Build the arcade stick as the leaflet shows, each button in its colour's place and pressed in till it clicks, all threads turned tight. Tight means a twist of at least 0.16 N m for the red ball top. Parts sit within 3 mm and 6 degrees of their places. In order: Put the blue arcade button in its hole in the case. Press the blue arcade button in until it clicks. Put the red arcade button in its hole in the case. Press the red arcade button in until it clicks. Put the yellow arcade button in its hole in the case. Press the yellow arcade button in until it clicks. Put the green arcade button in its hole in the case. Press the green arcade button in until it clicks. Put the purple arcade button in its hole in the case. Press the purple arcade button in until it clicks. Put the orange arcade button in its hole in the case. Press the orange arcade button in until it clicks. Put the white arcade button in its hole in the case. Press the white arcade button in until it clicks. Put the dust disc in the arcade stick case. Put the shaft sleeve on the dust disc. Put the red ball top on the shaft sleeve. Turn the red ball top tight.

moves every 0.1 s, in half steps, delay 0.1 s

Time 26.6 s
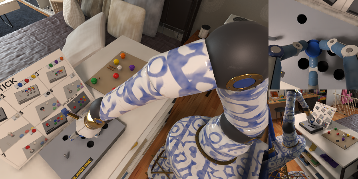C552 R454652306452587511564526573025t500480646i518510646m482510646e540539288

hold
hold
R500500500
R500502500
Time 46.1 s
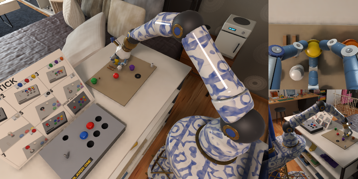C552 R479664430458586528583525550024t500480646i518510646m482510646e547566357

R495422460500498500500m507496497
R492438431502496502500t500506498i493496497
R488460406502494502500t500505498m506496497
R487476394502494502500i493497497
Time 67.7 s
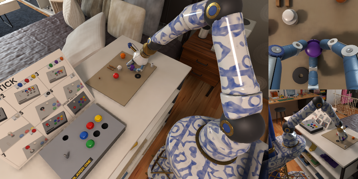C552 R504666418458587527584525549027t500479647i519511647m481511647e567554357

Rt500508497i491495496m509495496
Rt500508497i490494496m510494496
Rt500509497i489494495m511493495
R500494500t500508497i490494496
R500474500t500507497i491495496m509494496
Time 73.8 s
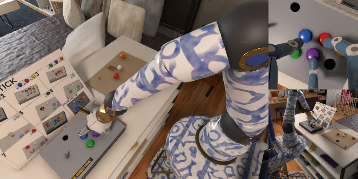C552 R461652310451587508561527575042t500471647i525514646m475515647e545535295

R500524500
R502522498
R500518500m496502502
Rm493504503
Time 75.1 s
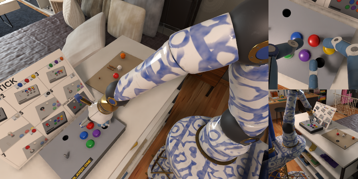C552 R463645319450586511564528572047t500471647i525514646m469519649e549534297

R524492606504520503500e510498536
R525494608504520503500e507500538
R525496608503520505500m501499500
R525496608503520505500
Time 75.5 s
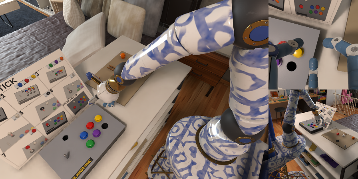C552 R468643342451585519573528563042t500471647i525514646m474515646e552533305

R525496608504520503500
R525496606504520503500
R525498606504520503500
R525500608502520502500
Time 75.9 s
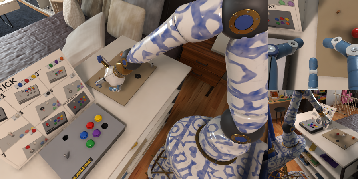C552 R474642365452583528581529552042t500471647i525514646m475515647e553534313

R523502608500520500500
R523506608500520500500
R524508606500520498500
R525508608500520498500
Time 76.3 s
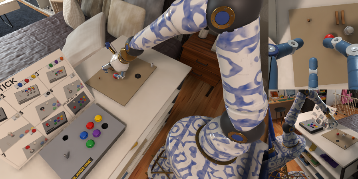C552 R479643388457583534587529540042t500471647i525514646m475515647e551537322

R523508608500520498500
R524510606500520498500
R524510606498520498500
R525510608498518498500
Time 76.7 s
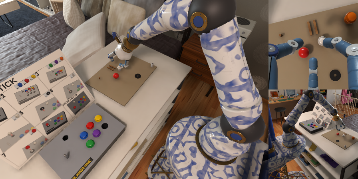C552 R484645410464585539592527527042t500471647i525514646m475515647e546544331

R525512608498518498500
R522514604500520498500
R518522593500518498500e483556550
R511530575500512498500
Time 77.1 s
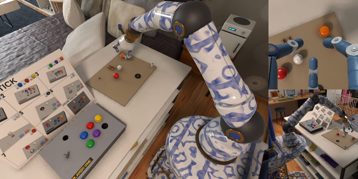C552 R489648433471586542596526513042t500471647i525514646m475515647e542554342

R505536550502508500500
R499534526502504500500
R497520508
R498508502
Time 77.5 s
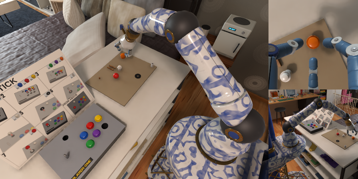C552 R490655442474587543596525508042t500471647i525514646m475515647e539564350

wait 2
R500498500
hold
R500498500
R500498500
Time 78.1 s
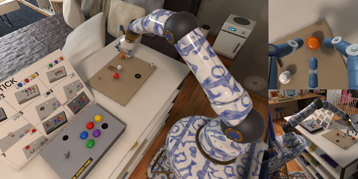C552 R490655442474586543596525509042t500471647i525514646m475515647e539565350

hold
R500498500
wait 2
R498512502
R497526506
R494536509
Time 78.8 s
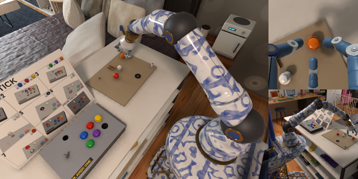C552 R490657442474586543596525509042t500471647i525514646m475515647e539565350

R494540509t500502500i498499500m502499500
R497534508t500503499i496498499m504498499
R499528506t500502500i498499500m502499500
R500514502t500503499i497498499m504498499
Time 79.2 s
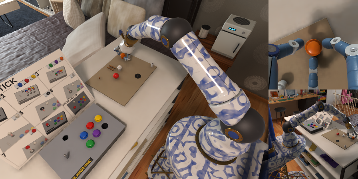C552 R489664444474586543596525508037t500473646i523513646m477513646e537571353

Rt500500501i500501500m500500501
R500500500m499500500
Ri501501501
Rt500503500i499499501m502499500
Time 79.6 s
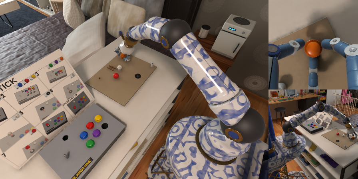C552 R489665444474586543596525509036t500473647i522513646m478513647e537572354

R500500500t500504499i498498499m504498499
R500502500t500507497i493496497m508495497
Rt500504500i496498500m503498500
Rt500503501m502499501
Rt500499500i500499500m501500500
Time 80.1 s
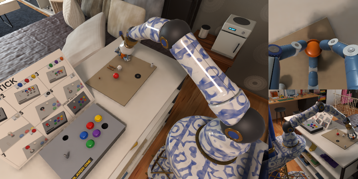C552 R489666445474586543596525509026t500479646i519511645m482510645e537572354

Rt500503498i495497497m506497497
Rt500507496i491495495m509494495
Rt500507497m508495496
Ri493496497
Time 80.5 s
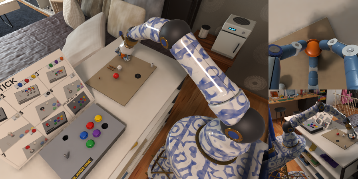C552 R489666445474586543596525509025t500479646i518510645m483510645e537572354

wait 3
R500500498
R500502498
hold
hold
R500478500
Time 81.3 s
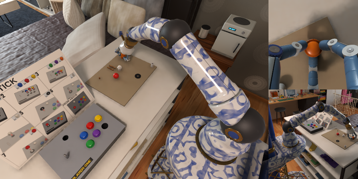C552 R489666444474586543596525509024t500479645i518510645m483510645e537572354

R500454498t500504498i495496497m506497497
R499430484500496500500i495497498m505497498
R497422461502494500500t500504499i496497498m504498498
R492438430502488502500t500504499
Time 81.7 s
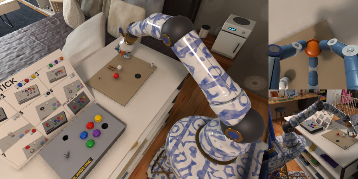C552 R488658443473586543596525510025t500479645i518510645m483510645e538567351

R491462405502484502500t500503499
R489478392502482502500i496498499
R489482390502482502500m503498499
R490484388502482502500
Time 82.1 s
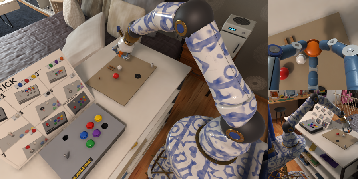C552 R487648425467584542594527520025t500479646i518510645m483510645e543552340

R490484388500482500500
R488484388500482500500
R487486390500482502500i497497498
R489488390500482502500
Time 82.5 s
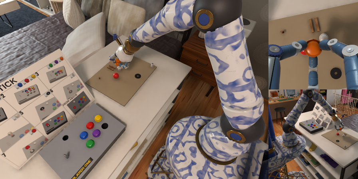C552 R484644402461583539591528532025t500479646i518511646m483510645e549541329

R490490388500480500500
R488494386500480500500
R489496390498482500500
R489500392498482498500
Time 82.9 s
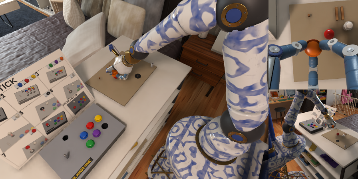C552 R482642378455582534585528545025t500479646i519510645m483510645e555534319

R489502390498482498500
R489504390496482497500
R489504390496482497500
R487506390496480497500
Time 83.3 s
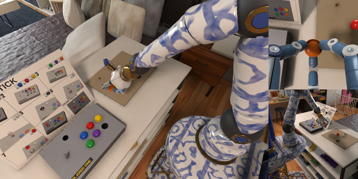C552 R479643355452583528579528555025t500479646i519510645m483510645e557531309

R487504390498480498500
R489504390498482498500
R489508392498482498500
R491526413496486497500
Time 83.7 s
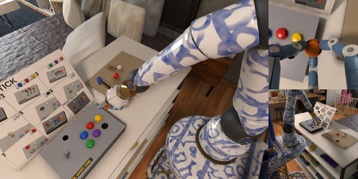C552 R477644332450584520571527565025t500479646i519510645m483510645e558530299

R493544440498490498500
R496548467498494498500
R501538486
R502522498
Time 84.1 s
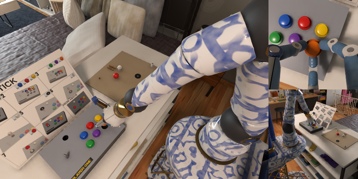C552 R475652318450585515566526570025t500479646i519510645m483510645e552532297

hold
hold
hold
R498504502498500502500
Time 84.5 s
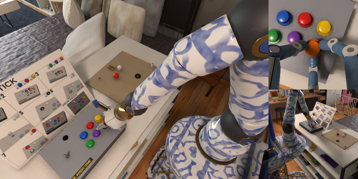C552 R475655317450585515566527570025t500479646i519510645m483510645e550533299

R497512504
R499514504
R500512500i496499499m503497499
R500510498
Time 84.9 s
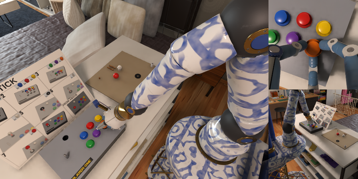C552 R475656318449585514566528570025t500479646i519510645m483510645e549534301

R500508500
hold
R500502500
hold
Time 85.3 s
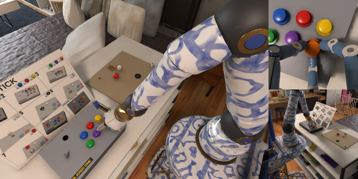C552 R475658318449585514566528570025t500479646i518511645m483509645e548534302

Ri497497499
Rt500502499i498498499m502499499
R500500500t500501500i499499500m501500500
Rt500499500i500501500m499500500
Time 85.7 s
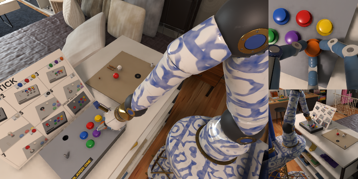C552 R475658318449585514566528570025t500478646i519510646m483509645e548534302

R500498500t500499500i501501500m499501500
Rt500498500i502502500m498501500
R500498500t500498500i502502500m497502500
Rt500497500i503502500m496502500
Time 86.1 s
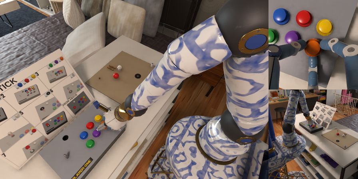C552 R475658318449585514566528570028t500477646i520511646m482510645e548534302

R500498500
R500498500m496502501
R502492500
R504484501m497502501
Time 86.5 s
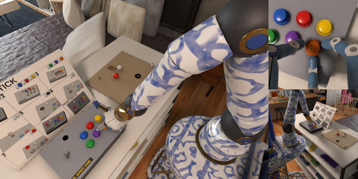C552 R475658318449585514566528570034t500474646i523513646m479511645e548534302

R500468500t500499500m497502501
R491458503t500498500i501501500
R475466506i502501501
R461486511m499501500
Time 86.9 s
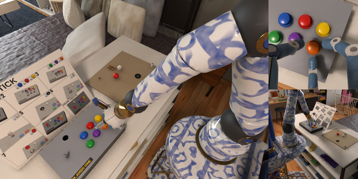C552 R475653318449585514566528570037t500473646i523513646m476513646e553532299

R468506510
R485518505
R496520501t500499501
R500522500
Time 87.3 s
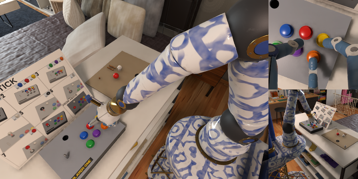C552 R469652320450585514566528570041t500472646i525514647m475514646e549534299

R502520498
R502520498
Rm496503503
R496512501m493505505
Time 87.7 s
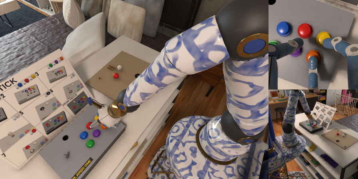C552 R469655319450585514566528570037t500471647i525514647m481511643e546535301

Rm490507506
Rm488508506
R496506501m486509506
R495488503m485510507
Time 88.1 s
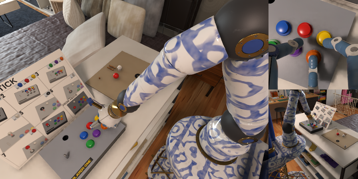C552 R470655319450585514566528570036t500471647i525514647m482510643e546535301

R497468508m484511507
R505450529500506502500m486510504
R512440557502512502500m494504501
R516456582502516502500m505497498
